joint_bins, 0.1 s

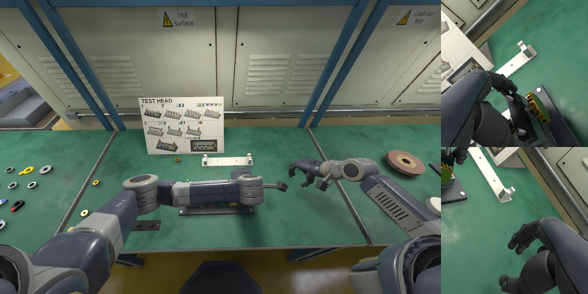R joints 89 64 -101 97 77 -49 -24, 448 -331 112, 0 0 -100, 86 51 0, 40, tips 15 20 124, 24 74 125, 7 74 125, -10 40 66, -21 39 60. L joints -4 51 -84 87 14 -91 87, 422 -104 102, 0 0 -100, -100 1 0, 85, tips 15 3 124, 24 -96 126, 6 -97 125, -10 -41 59, -21 -39 55. Torso joints 652. Base. Camera 111 -4 710, 66 -1 -75, -2 -100 0

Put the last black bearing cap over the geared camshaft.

128 128 128 128 128 128 128 106 128 128 128 128 128 128 128 128 128 128 128 128 128 128 128 128 128 128 128 128 128 128 227 128 128 128 128 128 128 128 128 128 128 128 128 128 128 128 128 128 128 128
